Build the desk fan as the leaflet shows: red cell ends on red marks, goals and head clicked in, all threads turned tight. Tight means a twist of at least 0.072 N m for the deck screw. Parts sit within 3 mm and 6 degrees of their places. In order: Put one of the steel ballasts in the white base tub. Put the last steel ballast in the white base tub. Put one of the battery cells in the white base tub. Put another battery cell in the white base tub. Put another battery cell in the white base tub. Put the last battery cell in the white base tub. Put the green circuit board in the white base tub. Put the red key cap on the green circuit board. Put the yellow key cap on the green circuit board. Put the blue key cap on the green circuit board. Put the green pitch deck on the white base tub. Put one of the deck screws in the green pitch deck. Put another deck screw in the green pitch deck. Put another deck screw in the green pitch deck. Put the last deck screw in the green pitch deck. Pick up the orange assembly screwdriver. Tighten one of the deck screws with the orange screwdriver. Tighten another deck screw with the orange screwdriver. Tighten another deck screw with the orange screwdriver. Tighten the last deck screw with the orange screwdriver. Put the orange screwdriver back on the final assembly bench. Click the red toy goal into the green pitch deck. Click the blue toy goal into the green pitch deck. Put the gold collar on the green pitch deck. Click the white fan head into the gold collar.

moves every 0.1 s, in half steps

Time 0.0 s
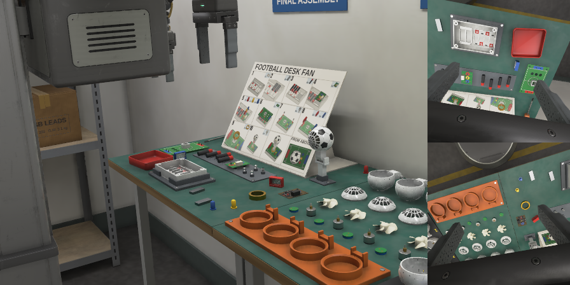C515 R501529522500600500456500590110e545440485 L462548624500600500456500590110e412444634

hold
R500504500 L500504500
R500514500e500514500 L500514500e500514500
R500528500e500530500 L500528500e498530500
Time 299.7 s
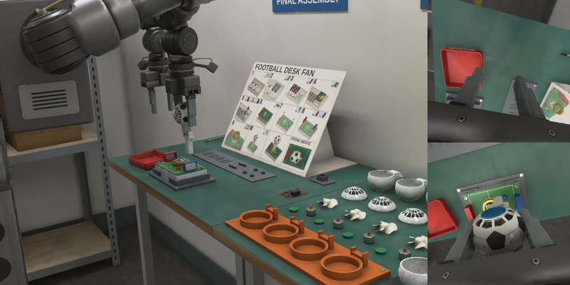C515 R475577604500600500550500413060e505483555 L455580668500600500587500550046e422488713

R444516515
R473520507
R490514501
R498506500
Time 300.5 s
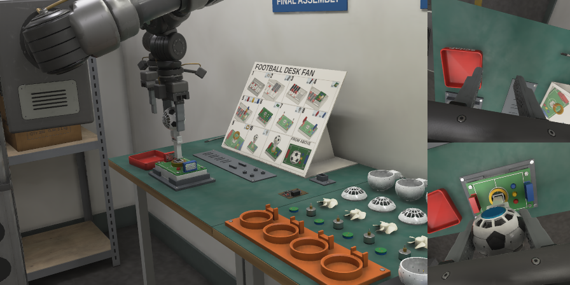C515 R469580606500600500550500413060e502486561 L455580668500600500587500550046e421488713

R500516500498500500500
R500520500
R500520500
R500520500
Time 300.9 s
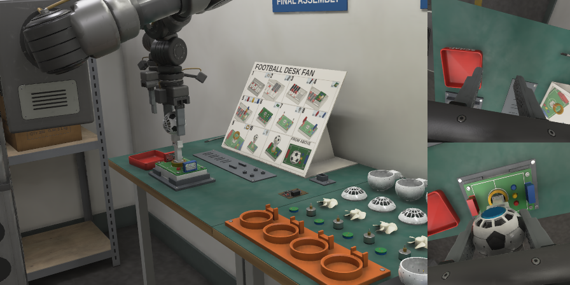C515 R469583606500600499550499413059e502488562 L455580668500600500587500550046e421488713

R500522498
R500524498
R500528500
R500528500
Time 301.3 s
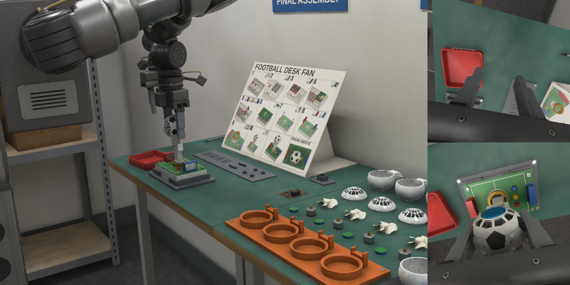C515 R469585606500600500550499413059e502490562 L455580668500600500587500550046e422488713

hold
hold
R500506500
R500494500
R500492500
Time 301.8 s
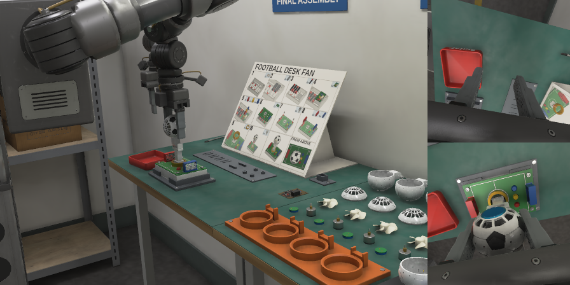C515 R469585606500600499550499413059e502490562 L456580668500600500587500550046e421488713

hold
hold
hold
hold
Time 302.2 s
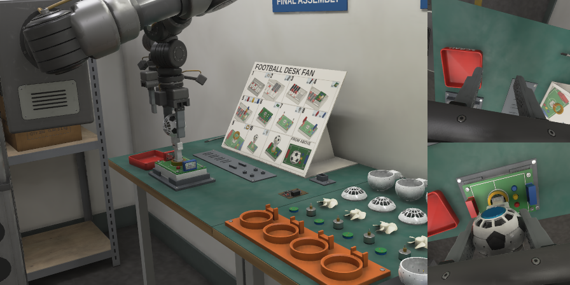C515 R469584606500600499550499413059e502490562 L455580668500600500587500550046e421488713

hold
R500502500
R500506498500500500514
hold
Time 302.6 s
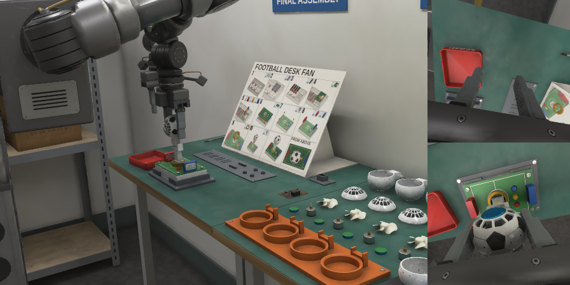C515 R469585606500600499550500413069e503490562 L455580668500600500587500550046e421488713

hold
hold
R500498500
R498486500
R498472500
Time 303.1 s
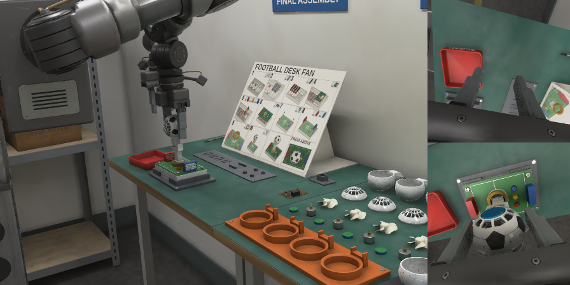C515 R469584606500600499550499413073e503489562 L455580668500600500587500550046e421488713

R500458500
R500450500e494456487
R500442500
R499438494
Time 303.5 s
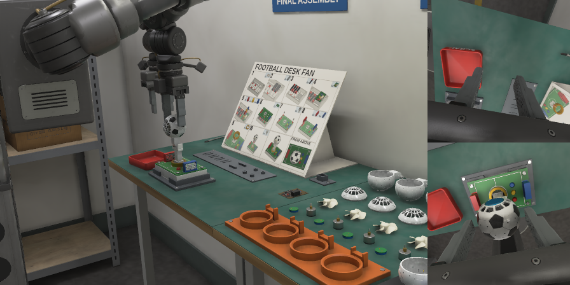C515 R469575606500600499550500413073e501481560 L455580668500600500587500550046e421488713

R502448470
R503462442
R506478422
R505488412
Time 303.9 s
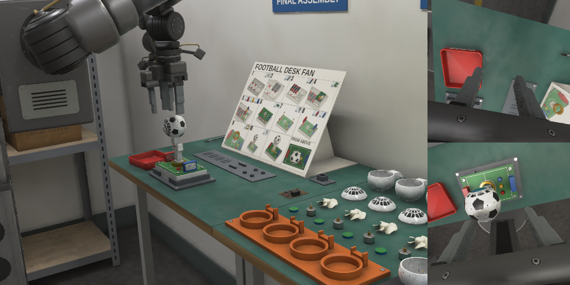C515 R470566597500600500550500413073e504475550 L455580668500600500587500550046e421488713

R507496400
R506498392e527488413
R505498398
R504498410e514484425
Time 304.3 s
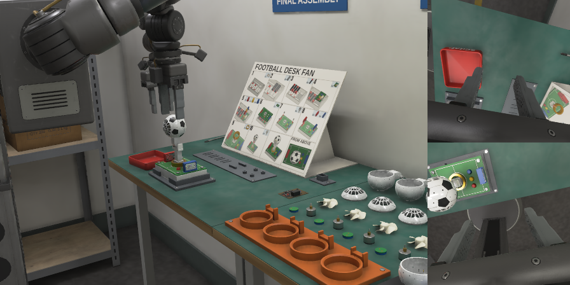C515 R471565576500600500550500413073e509473534 L455580668500600500587500550046e421488713

R502498436e495462449
R503500460e476438469
R502498482e475448487
Re489478494
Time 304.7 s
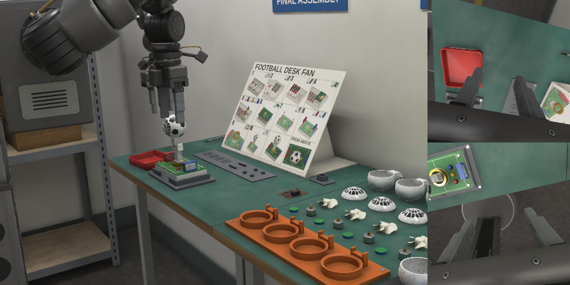C515 R471565566500600500550500413073e506464526 L455580668500600500587500550046e422488713

hold
hold
hold
R498500500
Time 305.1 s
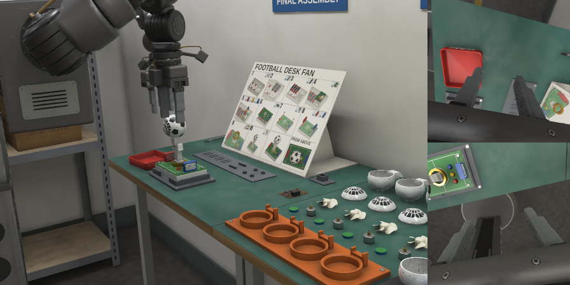C515 R472565566500600499550500413073e506464526 L455580668500600500587500550046e421488713

hold
hold
hold
hold
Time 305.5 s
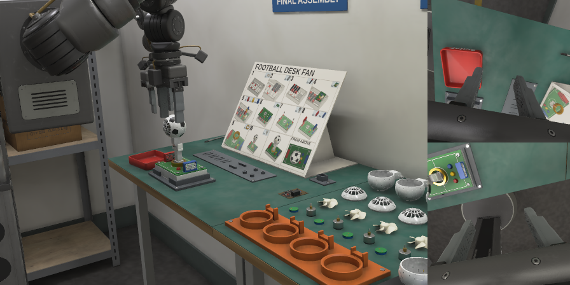C515 R471565566500600499550499413073e506464526 L455580668500600500587500550046e421488713

hold
hold
hold
hold
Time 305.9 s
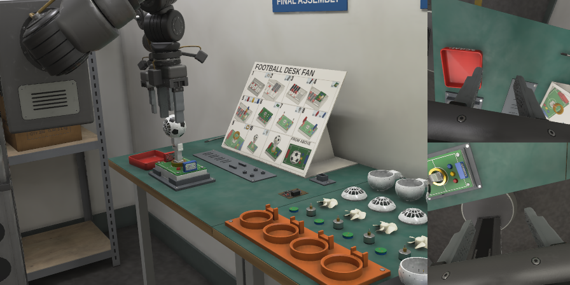C515 R471565566500600499550499413073e506464526 L455580668500600500587500550046e421488713

hold
hold
hold
hold
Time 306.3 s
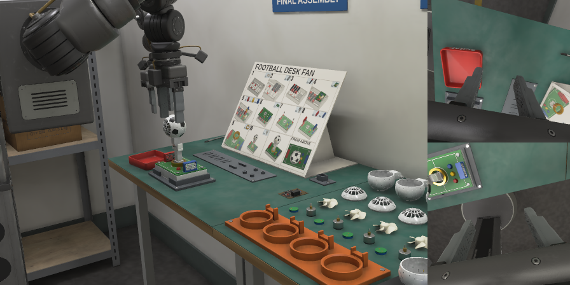C515 R471565566500600499550499413073e506464526 L455580668500600500587500550046e421488713

done
